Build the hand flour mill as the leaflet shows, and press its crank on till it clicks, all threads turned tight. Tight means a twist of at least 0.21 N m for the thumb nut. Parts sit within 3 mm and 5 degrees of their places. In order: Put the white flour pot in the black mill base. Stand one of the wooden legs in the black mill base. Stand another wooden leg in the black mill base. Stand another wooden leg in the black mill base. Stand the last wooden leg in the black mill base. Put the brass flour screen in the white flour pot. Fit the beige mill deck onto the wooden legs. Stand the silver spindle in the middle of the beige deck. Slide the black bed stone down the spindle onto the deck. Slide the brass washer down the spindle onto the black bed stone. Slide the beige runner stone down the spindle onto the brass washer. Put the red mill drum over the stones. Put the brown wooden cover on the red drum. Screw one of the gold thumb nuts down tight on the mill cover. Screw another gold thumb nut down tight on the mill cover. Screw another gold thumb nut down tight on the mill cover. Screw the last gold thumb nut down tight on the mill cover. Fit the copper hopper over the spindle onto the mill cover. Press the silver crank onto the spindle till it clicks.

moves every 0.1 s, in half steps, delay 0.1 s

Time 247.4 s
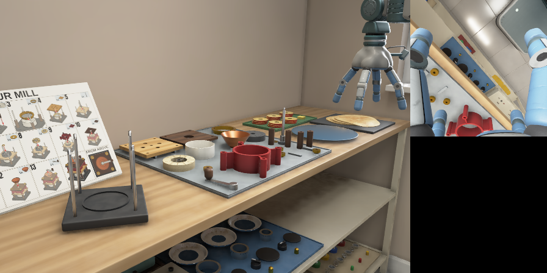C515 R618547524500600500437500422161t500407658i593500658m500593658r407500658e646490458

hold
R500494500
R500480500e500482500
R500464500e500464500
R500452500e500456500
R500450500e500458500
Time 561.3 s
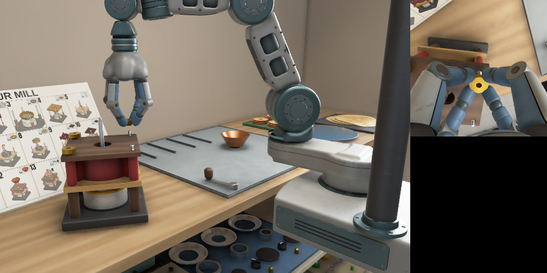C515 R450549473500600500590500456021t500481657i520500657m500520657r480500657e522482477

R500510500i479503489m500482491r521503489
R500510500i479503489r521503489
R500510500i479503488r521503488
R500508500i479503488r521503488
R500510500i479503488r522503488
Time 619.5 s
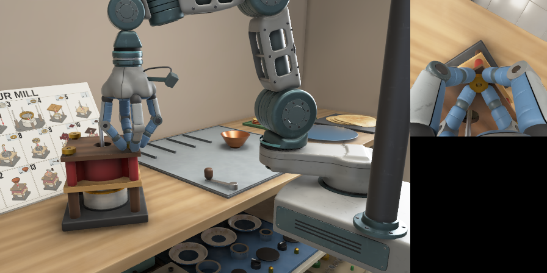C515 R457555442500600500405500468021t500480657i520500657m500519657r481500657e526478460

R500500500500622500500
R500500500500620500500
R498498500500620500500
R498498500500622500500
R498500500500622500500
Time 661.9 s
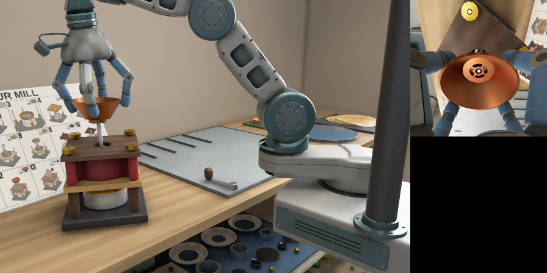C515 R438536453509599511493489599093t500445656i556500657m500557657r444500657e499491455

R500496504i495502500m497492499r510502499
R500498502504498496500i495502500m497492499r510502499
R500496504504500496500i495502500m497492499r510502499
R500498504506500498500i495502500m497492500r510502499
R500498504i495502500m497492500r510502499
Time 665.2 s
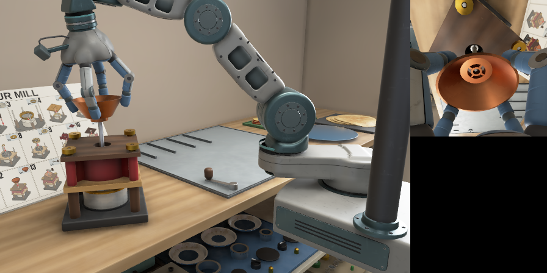C515 R438536455509598520493481598091t500446657i556500657m500556657r446500657e497493455

Ri493502499m498493499r506502499
R502498500i493502500m498493500r506502500
Ri493502500m498494500r506502500
R502498500502500502500i493502500m498494500r506502500
Ri493502499m498493499r506502499
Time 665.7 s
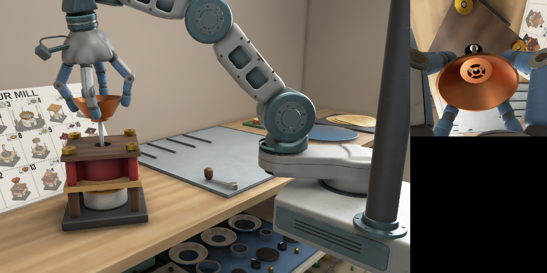C515 R438536455508598521493480598091t500446657i556500657m500556658r446500658e498493455

Ri493502499m498493499r506502499
Ri493502499m499493499r506502499
R502500500502500502500i493502499m499494499r506502499
Ri493502500m499494500r506502500
R500498500500500500500t500502499i493502500m499494499r506502499
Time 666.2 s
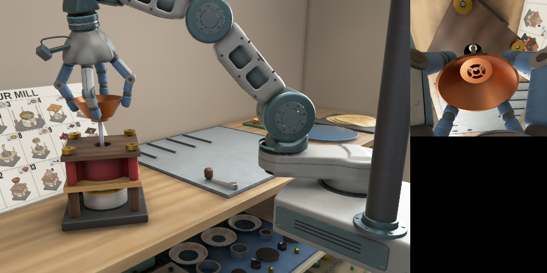C515 R439536455506597522493478597091t500446657i555500657m500556657r446500657e498492456

R500498500i493502500m499494499r506502499
Ri493502499m499494499r506502499
Ri492502500m499494500r506502500
R502502500i492502500m499494500r506502500
R502504500i493502500m499494500r506502500
R502502500i493502499m499493499r506502499
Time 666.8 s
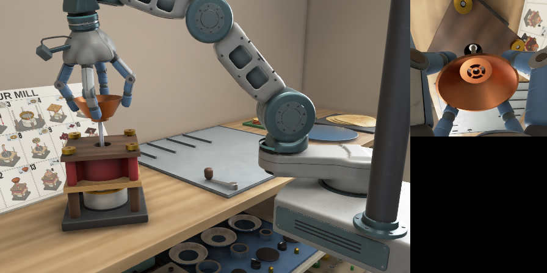C515 R439536455506597522493478597091t500447657i555500657m500556658r446500657e498492456

R502500500i492502499m499493499r506502499
R502500502i492502499m499494499r506502499
R500500502i493502499m499494499r506502499
R498500502i493502499m499494499r506502499
R498500498i493502499m499494499r506502499
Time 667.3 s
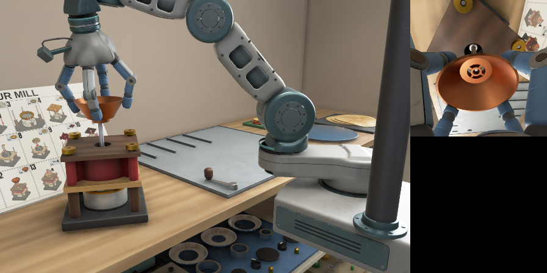C515 R439537455506597522493478597090t500446657i555500657m500556657r446500657e498492456

Ri493502500m499494500r505502500
R502500498i493502500m499494500r505502500
R502500498i493502500m499494500r505502500
R502500500i493502499m499494499r506502499
Ri492502499m499494499r506502499
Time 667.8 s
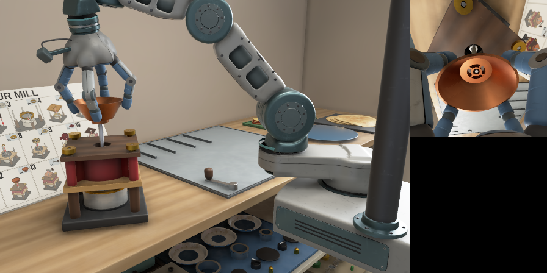C515 R439537455506597522493478597090t500447657i555500657m500556658r445500657e498492456

R504500502i492502499r506502499
R502500502i493502500r505502500
R500500502i493502500r505502500
R498500502i493502500r506502500
R498500500i493502499r506502499
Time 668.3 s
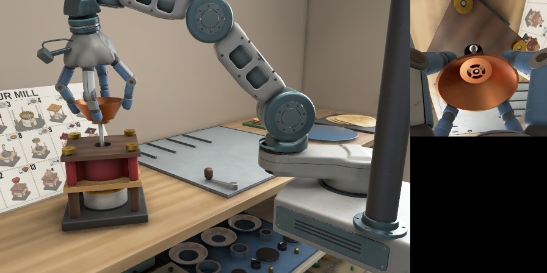C515 R439537455506597522493478597090t500447657i555500657m500556657r445500657e498492456

Ri492502499r506502499
R500500498i492502499r506502499
R502500498i493502500r505502500
R504500498i493502500r505502500
R502500500i493502500r505502500
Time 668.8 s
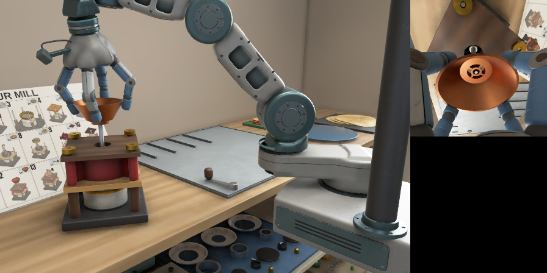C515 R439538455507597522493478597090t500447657i555500657m500556657r445500657e498493456

R502502502i492502499r506502499
R500504502i492502499r506502499
R502504500i492502499r506502499
Ri493502500r505502500
R500500500i493502500r505502500
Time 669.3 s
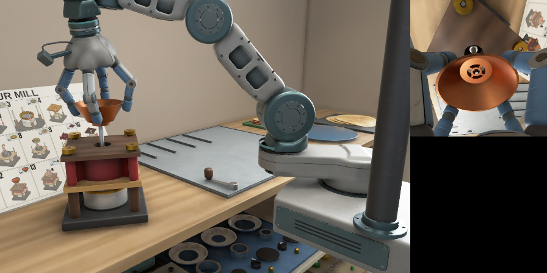C515 R439539455507597522493478597090t500447657i555500657m500556657r446500657e498493457

Ri493502500r505502500
Ri492502499r506502499
Ri492502499r506502499
R502502500i492502499r506502499
R502508500i493502500r505502500
R500510500i493502500r505502500
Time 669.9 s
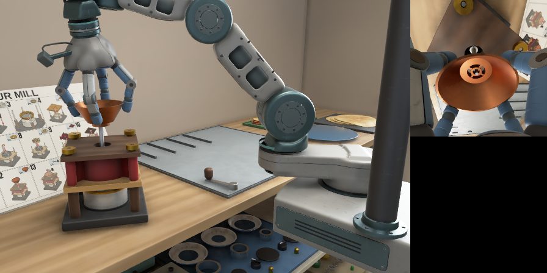C515 R439539455506597522493478597090t500447657i555500657m500556657r446500657e498493457

R500510500i493502500r505502500
R500508500i492502499r506502499
R502508502i492502499r506502499
R502510502i492502499r506502499
R500510500i493502499m501494499r505502499
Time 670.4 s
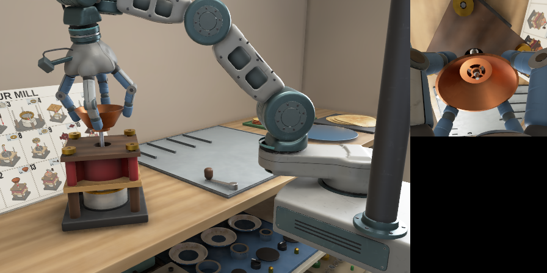C515 R439542455506597522493478597090t500447657i555500657m500556657r446500657e497493458

R500510500i493502500r505502500
R500510500i493502500r505502500
R502510500i493502500m501494500r505502500
R500510500i492502500m501494500r506502500
R500510500i492502499m501494499r505502499
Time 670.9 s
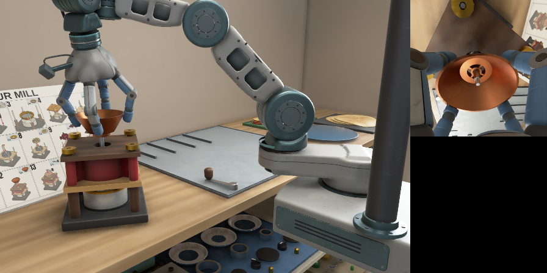C515 R439545455506597522493478597090t500447657i555500657m500556657r445500657e496495459

R500510500i492502499m501494499r505502499
R502508500i492502499m501493499r505502499
R502508500i493502500m501494500r506502500
R502510500i493502500m501494500r506502500
R500510502i493502500m501494500r505502500
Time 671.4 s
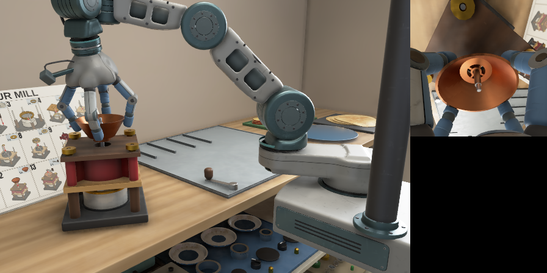C515 R439548455506597522493478597090t500447657i555500657m500556657r445500657e495496460

R500508502t500501500i492502499m501493499r505502499
R500510500i492502499m501493499r505502499
R502510500i492502499m501494499r505502499
R502510500i492502499m501494499r505502499
R500508500i493502500m501494499r505502500
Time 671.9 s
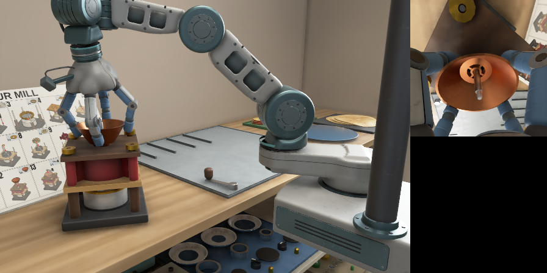C515 R439551455506597522493478597090t500446657i555500657m500555658r445500657e494497461

R500508500i493502500m501494499r505502500
R502506500i493502500m501494499r505502500
Ri492502499m501494499r505502499
R500502500i492502499m501494499r506502499
Ri492502499m501494499r505502499
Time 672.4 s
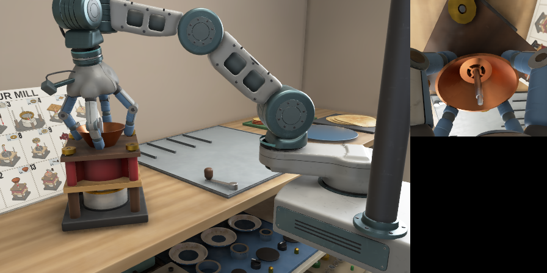C515 R439552455506597522493478597090t500446657i555500657m500555657r445500657e493498461

Ri493502500m501494500r506502500
Rt500501500i496501500m501497500r503501500
Rt500501500i499500500m500499500r501500500
R500500500t500498500i502500500m500502500r498500500
Rt500495500i504500500m500504500r496500500
Rt500489500i509500500m500509500r491500500
Ri510500500r491500500
Ri506500500m500505500r494500500
Rt500496501r498500500
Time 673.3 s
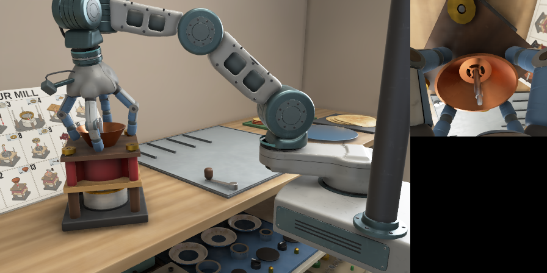C515 R439552455506597522493479597107t500438657i564500657m500564657r436500657e493498461

hold
Rt500497501
Rt500496500i501500500m500501500r499500500
Rt500495500
hold
Rt500495500m500501500
R500500498500500500500t500492500i503500500m500504500r497500500
R500494498494500504500t500491500
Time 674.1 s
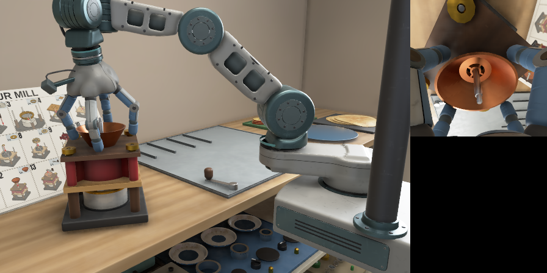C515 R439552455506598521493479598111t500435658i565500657m500565657r435500657e494498462

R498490498488500505500t500491499i505500500m500505500r495500500
R498486500486500505500t500498500
R500488500486500503500t500502500
R500488500486500503500
R498486500484500505500
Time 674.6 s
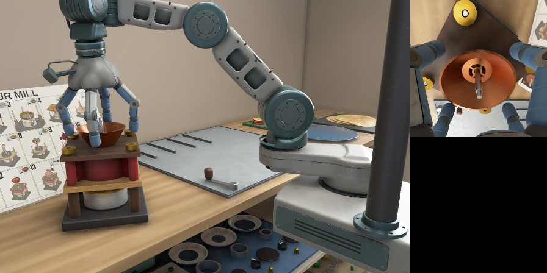C515 R438550454503599510494490599124t500428657i570500657m500570657r430500657e497495464

R498486500484500505500t500501500
R498490498488500503500t500501500
hold
R500498500498500502500
hold
